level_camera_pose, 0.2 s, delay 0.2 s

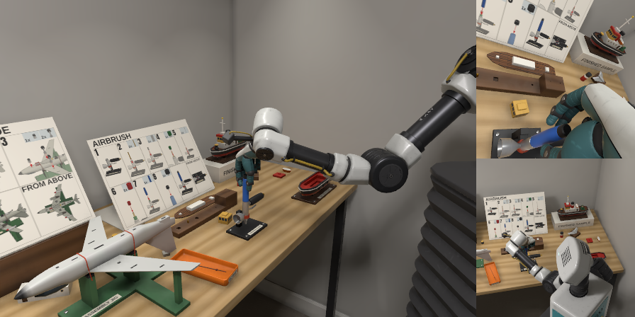R 24 384 939, 0 100 -1, -38 1 93, 23, tips 15 27 125, 24 66 125, 7 66 125, -10 40 65, -22 40 59. Base. Camera 538, 0 31 95, 100 0 0
R506596485500600499462501593023t500500500i500500500m500500500r500500500l500500500 B500500500

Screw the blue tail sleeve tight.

R506596485500600500403500524023r500500501l501499501
